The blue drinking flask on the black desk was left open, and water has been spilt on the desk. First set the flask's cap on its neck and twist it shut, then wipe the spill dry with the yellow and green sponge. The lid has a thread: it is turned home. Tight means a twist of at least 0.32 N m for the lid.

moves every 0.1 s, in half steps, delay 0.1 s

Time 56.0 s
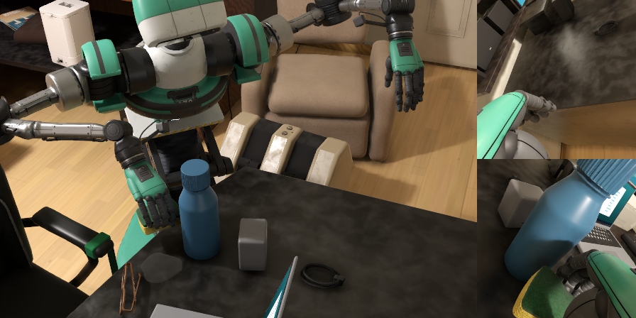C536 R447726509511599491555486418043t517518625i521582625m504569627r487570622l472571609e344685551 L592689578500600500490500600096t516512623i521394624m504394625r487394622l472396603e564669675

hold
hold
hold
hold
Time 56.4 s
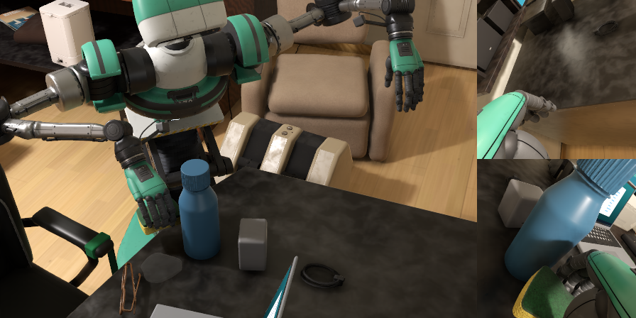C536 R447726509511599491555486418043t517518625i521582625m504569627r487570622l472571609e344685551 L592689578500600500490500600096t516512623i521394624m504394625r487394622l472396603e564669675

hold
hold
hold
hold
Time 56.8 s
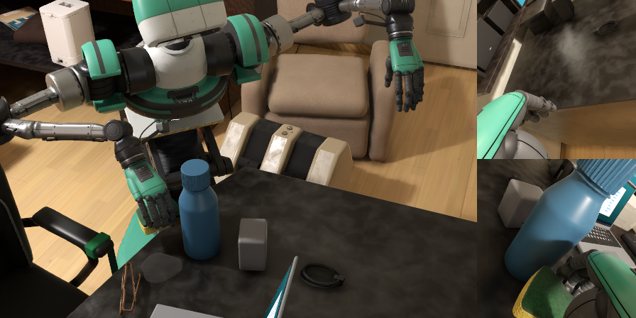C536 R447726509511599491555486418043t517518625i521582625m504569627r487570622l472571609e344685551 L592689578500600500490500600096t516512623i521394624m504394625r487394622l472396603e564669675

hold
hold
hold
hold
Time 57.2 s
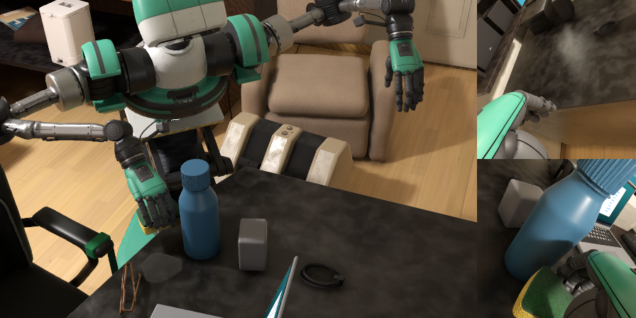C536 R447726509511599491555486418043t517518625i521582625m504569627r487570622l472571609e344685551 L592689578500600500490500600096t516512623i521394624m504394625r487394622l472396603e564669675

hold
hold
hold
hold
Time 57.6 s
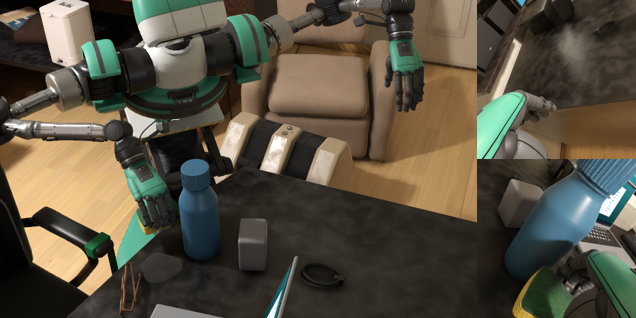C536 R447726509511599491555486418043t517518625i521582625m504569627r487570622l472571609e344685551 L592689578500600500490500600096t516512623i521394624m504394625r487394622l472396603e564669675

hold
hold
hold
hold
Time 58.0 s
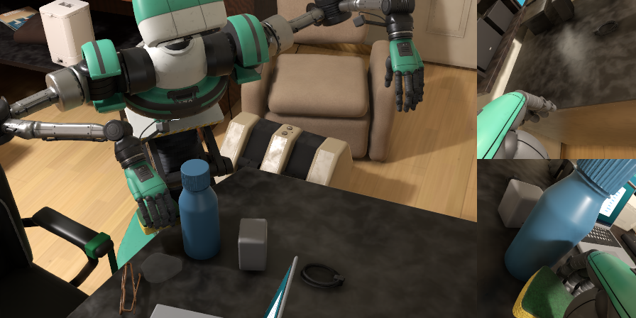C536 R447726509511599491555486418043t517518625i521582625m504569627r487570622l472571609e344685551 L592689578500600500490500600096t516512623i521394624m504394625r487394622l472396603e564669675

hold
hold
hold
hold
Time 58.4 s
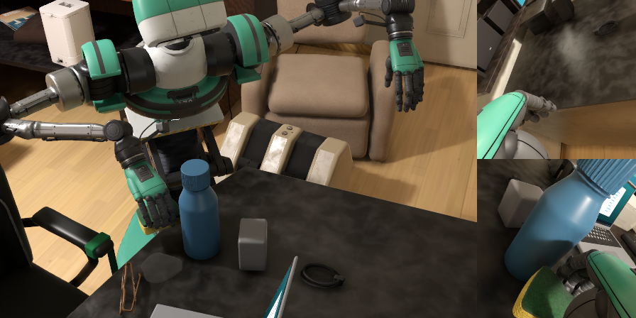C536 R447726509511599491555486418043t517518625i521582625m504569627r487570622l472571609e344685551 L592689578500600500490500600096t516512623i521394624m504394625r487394622l472396603e564669675

hold
hold
hold
hold
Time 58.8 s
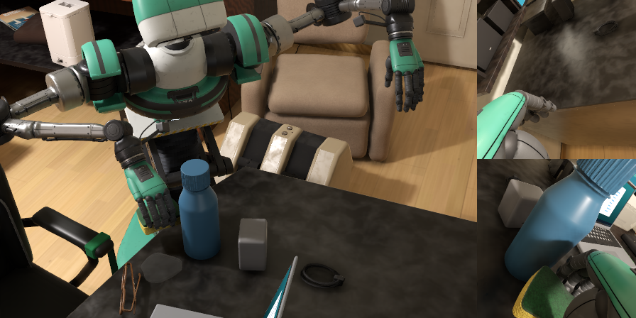C536 R447726509511599491555486418043t517518625i521582625m504569627r487570622l472571609e344685551 L592689578500600500490500600096t516512623i521394624m504394625r487394622l472396603e564669675

hold
hold
hold
hold
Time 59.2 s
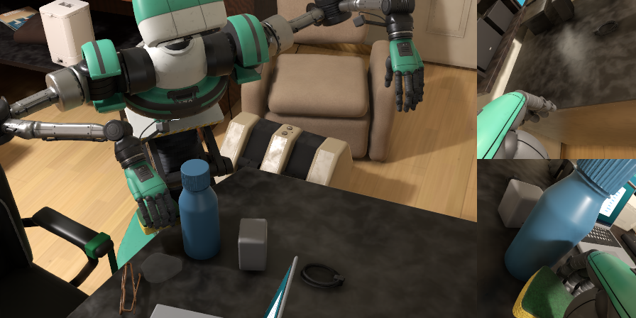C536 R447726509511599491555486418043t517518625i521582625m504569627r487570622l472571609e344685551 L592689578500600500490500600096t516512623i521394624m504394625r487394622l472396603e564669675

hold
hold
hold
hold
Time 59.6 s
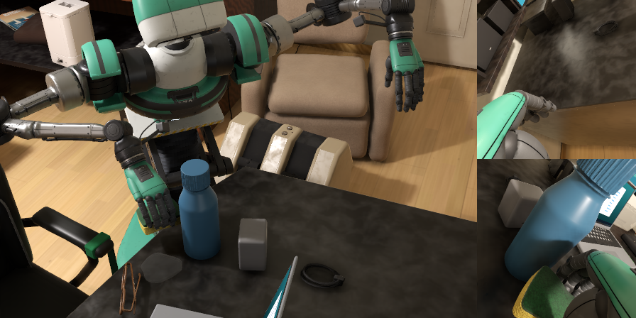C536 R447726509511599491555486418043t517518625i521582625m504569627r487570622l472571609e344685551 L592689578500600500490500600096t516512623i521394624m504394625r487394622l472396603e564669675

hold
hold
hold
hold
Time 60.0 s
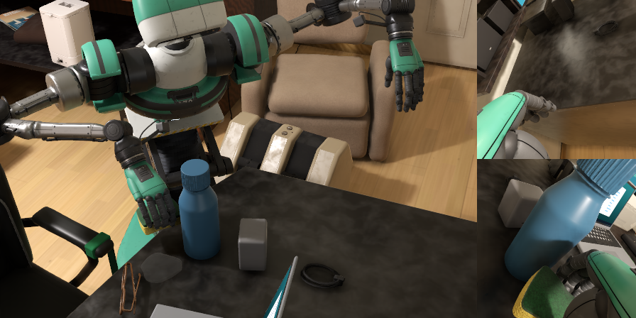C536 R447726509511599491555486418043t517518625i521582625m504569627r487570622l472571609e344685551 L592689578500600500490500600096t516512623i521394624m504394625r487394622l472396603e564669675

hold
hold
hold
hold
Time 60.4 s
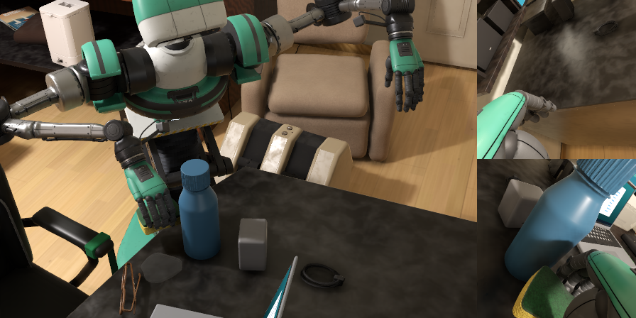C536 R447726509511599491555486418043t517518625i521582625m504569627r487570622l472571609e344685551 L592689578500600500490500600096t516512623i521394624m504394625r487394622l472396603e564669675

hold
hold
hold
hold
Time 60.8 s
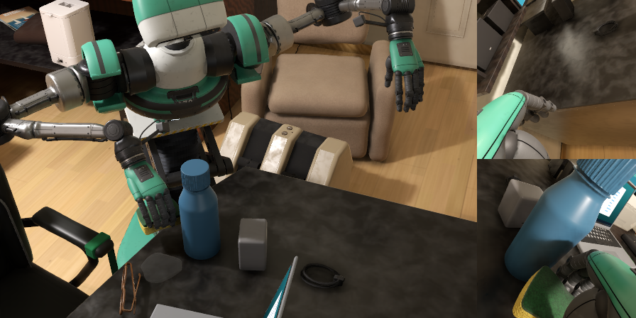C536 R447726509511599491555486418043t517518625i521582625m504569627r487570622l472571609e344685551 L592689578500600500490500600096t516512623i521394624m504394625r487394622l472396603e564669675

hold
hold
hold
hold
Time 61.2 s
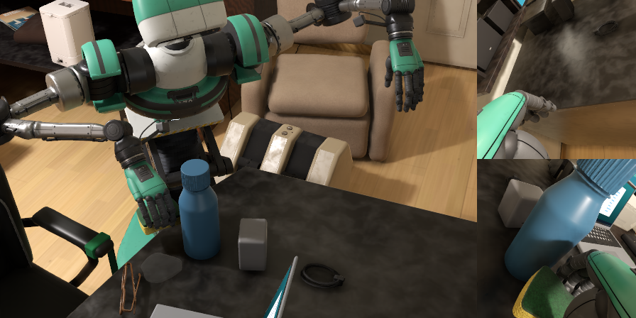C536 R447726509511599491555486418043t517518625i521582625m504569627r487570622l472571609e344685551 L592689578500600500490500600096t516512623i521394624m504394625r487394622l472396603e564669675

hold
hold
hold
hold
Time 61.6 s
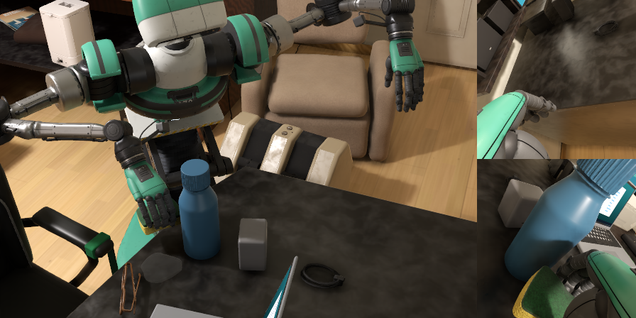C536 R447726509511599491555486418043t517518625i521582625m504569627r487570622l472571609e344685551 L592689578500600500490500600096t516512623i521394624m504394625r487394622l472396603e564669675

hold
hold
hold
hold
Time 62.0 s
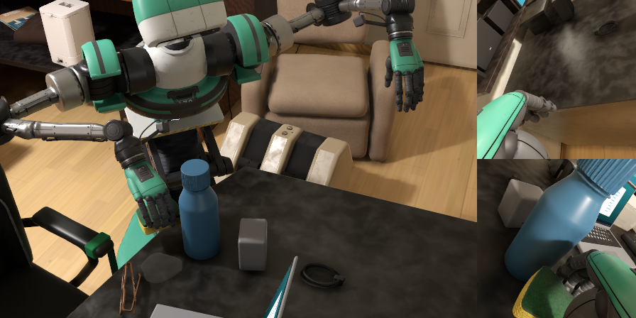C536 R447726509511599491555486418043t517518625i521582625m504569627r487570622l472571609e344685551 L592689578500600500490500600096t516512623i521394624m504394625r487394622l472396603e564669675

R500502500
R500514504500496500500
R499530506500488500500
R498542508500486500500
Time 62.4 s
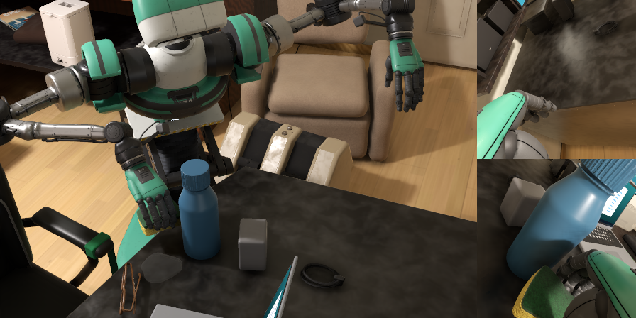C536 R447728509511599491557486419043t517518625i521582625m504569627r487570622l472571609e344685551 L592689578500600500490500600096t516512623i521394624m504394625r487394622l472396603e564669675

R499546506500488500500
R499534502
R496516494
R495502487
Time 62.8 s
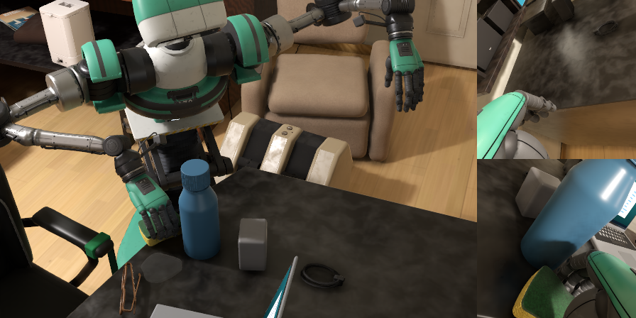C536 R447736510511599492562487423043t517518625i521582625m504569627r487570622l472571609e343688552 L592689578500600500490500600096t516512623i521394624m504394625r487394622l472396603e564669675

R493500481
R491500473
R487502467
R490502464
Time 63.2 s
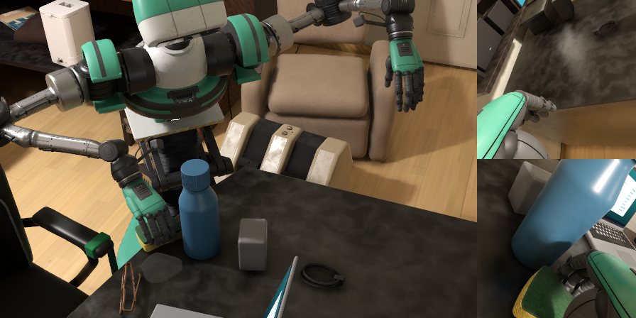C536 R445736505511599492562487423043t517518625i521582625m504569627r487570622l472571609e343688553 L592689578500600500490500600096t516512623i521394624m504394625r487394622l472396603e564669675

R494502462
R504502464
R513502464
R518502467
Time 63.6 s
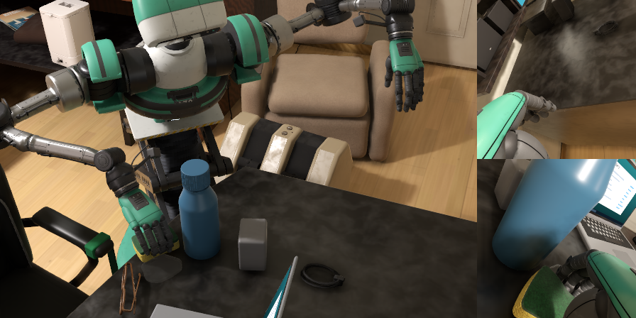C536 R445737498511599492562487423043t517518625i521582625m504569627r487570622l472571609e344688551 L592689578500600500490500600096t516512623i521394624m504394625r487394622l472396603e564669675

R520502467
R520502467
R519502465
R519502465
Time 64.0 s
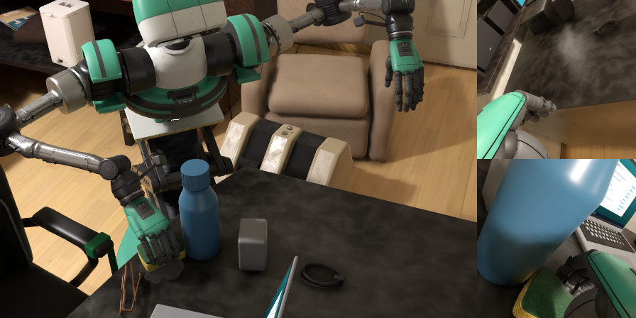C536 R449737491511599492562487423043t517518625i521582625m504569627r487570622l472571609e349689546 L592689578500600500490500600096t516512623i521394624m504394625r487394622l472396603e564669675

R519502465500498500500
R520502467
R518502467
R509502471
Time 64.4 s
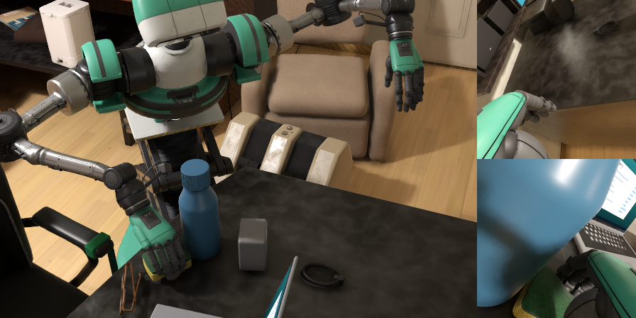C536 R453738484511599492563487424043t517518625i521582625m504568627r487570622l472571609e354690542 L592689578500600500490500600096t516512623i521394624m504394625r487394622l472396603e564669675

R495502478
R485502495498498499500
R477502516498494499500
R475502530500492500500
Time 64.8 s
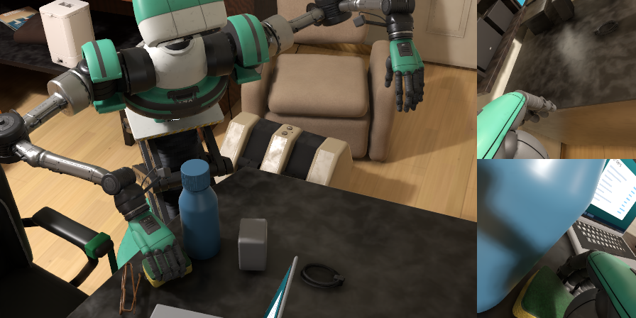C536 R452737481512599492564486424042t517518625i521582625m504569627r487570622l472571609e356690541 L592689578500600500490500600096t516512623i521394624m504394625r487394622l472396603e564669675

R477502535500492500500
R480500537500490500500
R480500537500490500500
R483488532502492501500
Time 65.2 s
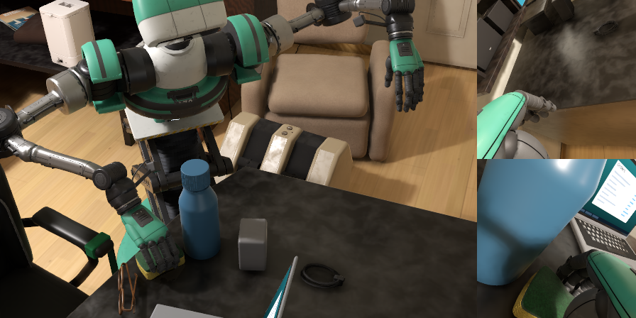C536 R448738487512599492569486429042t517518625i521582625m504569627r487570622l472571609e350690545 L592689578500600500490500600096t516512623i521394624m504394625r487394622l472396603e564669675

R485476526502494501500
R492450527500494500500
R493428534
R496416551500494500500
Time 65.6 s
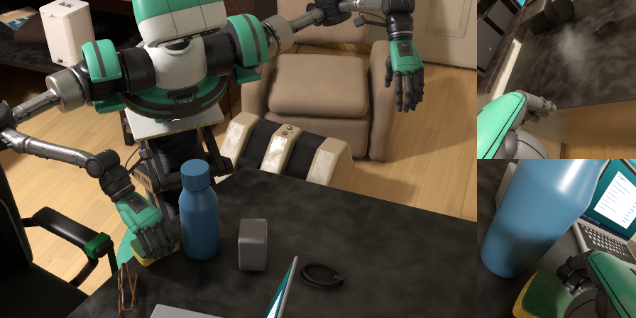C536 R445731493512599493572486432043t517518625i521582625m504569627r487570622l472571609e345688549 L592689578500600500490500600096t516512623i521394624m504394625r487394622l472396603e564669675

R496420569500494500500
R500428580502492501500
R508434586503492499500
R528444586503490499500
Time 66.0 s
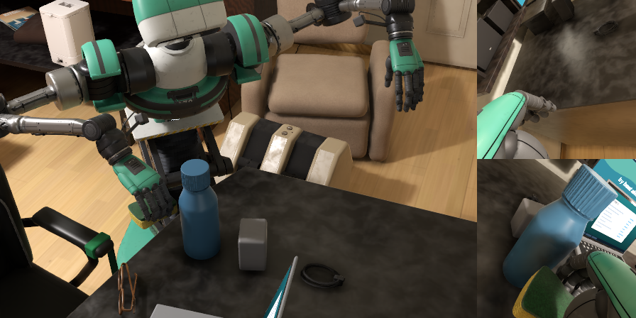C536 R445715508513599493575486435043t517518625i521582625m504569627r487570622l472571609e341684554 L592689578500600500490500600096t516512623i521394624m504394625r487394622l472396603e564669675

R549454583500490500500
R571468574500490500500
R584478565502492501500
R591484556502492501500
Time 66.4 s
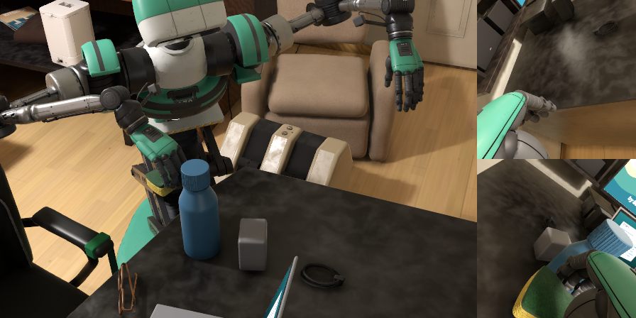C536 R456706524513599494579486441043t517518625i521582625m504569627r487570622l472571609e345682549 L592689578500600500490500600096t516512623i521394624m504394625r487394622l472396603e564669675

R588490548500492500500
R570498540501494498500
R549500528501496498500
R526500515
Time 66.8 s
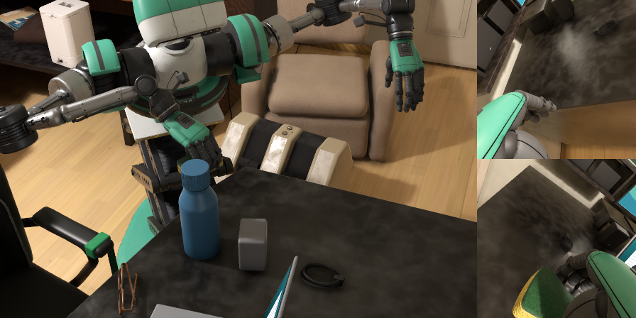C536 R472705534513599495582487444043t517518625i521582625m504569627r487570622l472571609e362681536 L593689578500600500490500600096t516512623i521394624m504394625r487394622l472396603e564669675

hold
hold
hold
hold
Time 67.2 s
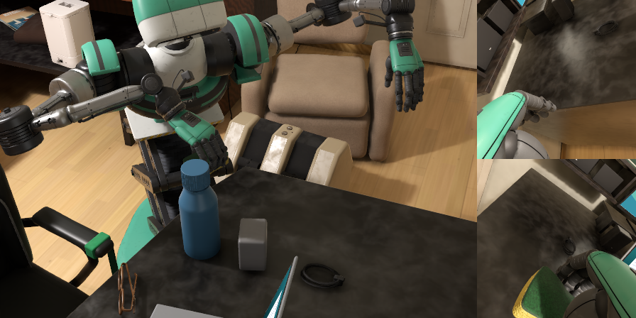C536 R474705535513599496582486445043t517518625i521582625m504569627r487570622l472571609e366681534 L592689578500600500490500600096t516512623i521394624m504394625r487394622l472396603e564669675

hold
hold
hold
hold
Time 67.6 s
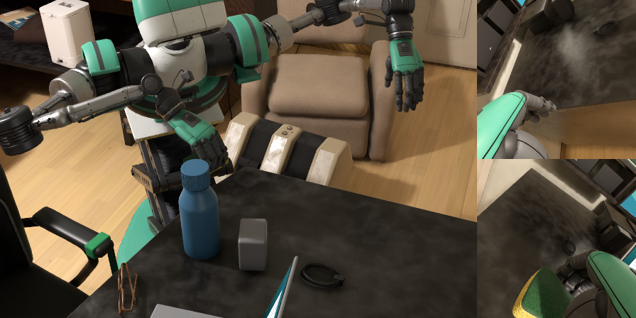C536 R474705535513599496582486445043t517518625i521582625m504569627r487570622l472571609e366681534 L592689578500600500490500600096t516512623i521394624m504394625r487394622l472396603e564669675

hold
hold
hold
hold
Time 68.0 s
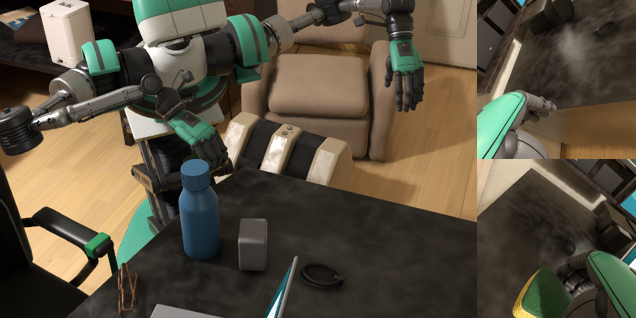C536 R474705535513599496582486445043t517518625i521582625m504569627r487570622l472571609e366681534 L592689578500600500490500600096t516512623i521394624m504394625r487394622l472396603e564669675

R520504496500498500500
R544510492500496500500
R576520485500494500500
R601526479498492499500
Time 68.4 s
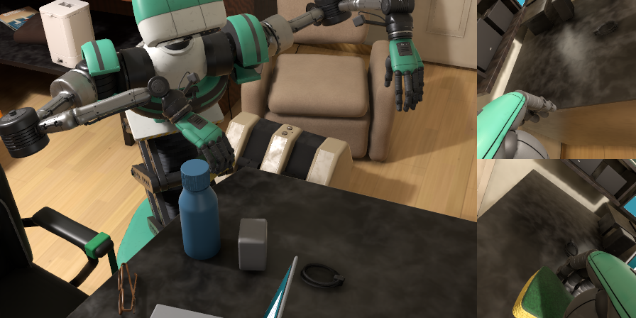C536 R480707534513599496583487446043t517518625i521582625m504569627r487570622l472571609e370681533 L592688578500600500490500600096t516512623i521394624m504394625r487394622l472396603e564669675

R616530475498490499500
R620530475498490499500
R621530473498490499500
R621532473499490497500
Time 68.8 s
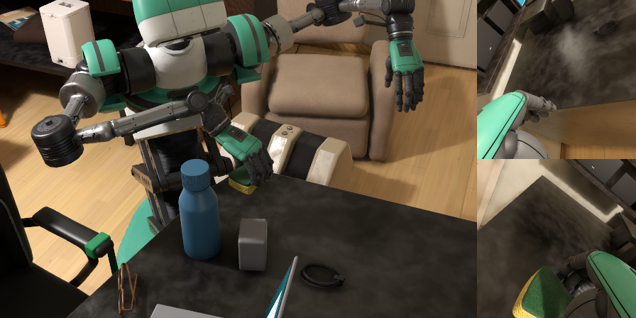C536 R504713528513599497587487452043t517518625i521582625m504569627r487570622l472571609e391684527 L592689578500600500490500600096t516512623i521394624m504394625r487394622l472396603e564669675

R621532473499490497500
R621532473499490497500
R621530473498490499500
R618530474498492499500
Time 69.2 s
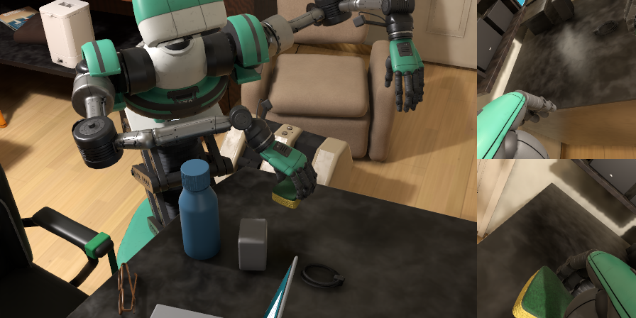C536 R529719523513599498590487459043t517518625i521582625m504569627r487570622l472571609e413686528 L592689578500600500490500600096t516512623i521394624m504394625r487394622l472396603e564669675

R608534478499492497500
R591540481499492497500e589500542
R565548484497494496500e563502535
R539550488
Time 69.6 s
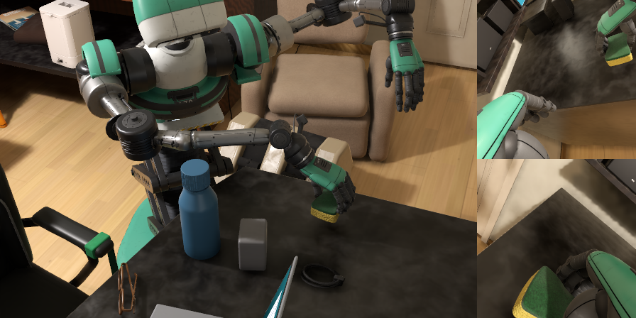C536 R550727519513599499593487464043t517518625i521582625m504569627r487570622l472571609e435688537 L592689578500600500490500600096t516512623i521394624m504394625r487394622l472396603e564669675

R518548495
R507538499
R501522498
hold
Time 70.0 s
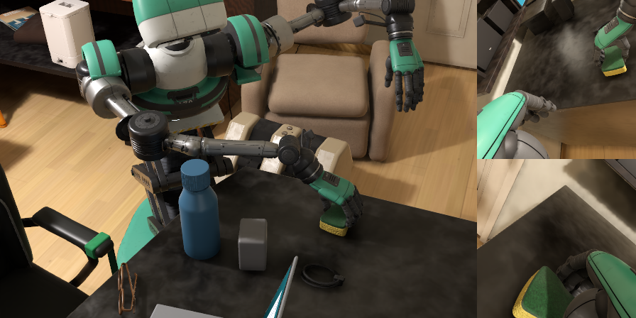C536 R554737518514599498593486465043t517518625i521582625m504569627r487570622l472571609e441691540 L592689578500600500490500600096t516512623i521394624m504394625r487394622l472396603e564669675

hold
hold
hold
hold
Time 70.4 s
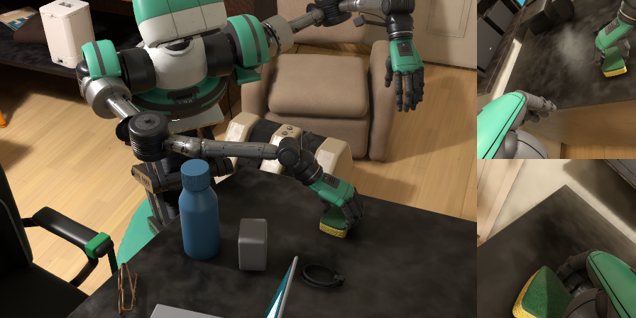C536 R554737518515599498592486465043t517518625i521582625m504569627r487570622l472571609e441691541 L592689578500600500490500600096t516512623i521394624m504394625r487394622l472396603e564669675

hold
hold
hold
hold
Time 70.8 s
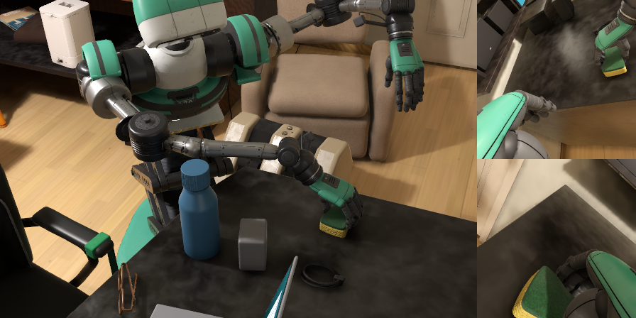C536 R554737518515599498592486465043t517518625i521582625m504569627r487570622l472571609e441691540 L592689578500600500490500600096t516512623i521394624m504394625r487394622l472396603e564669675

hold
R499498502
hold
hold
